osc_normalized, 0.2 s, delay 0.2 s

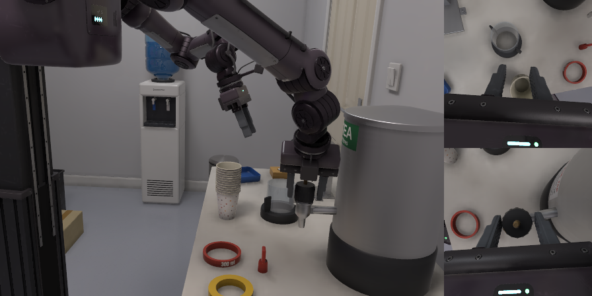R 601 -61 177, 2 42 -91, 100 -4 0, 50. L 459 167 252, 42 -7 -91, -16 -99 0, 36. Base. Camera 528 -835 475, -14 96 -26, 99 15 3

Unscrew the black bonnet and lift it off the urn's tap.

[0.005, 0.005, 0.003, -0.008, 0.002, -0.574, 0.08, -0.001, -0.003, 0.001, 0.000, 0.000, 0.000, 0.34, 0.000, 0.000, 0.000]
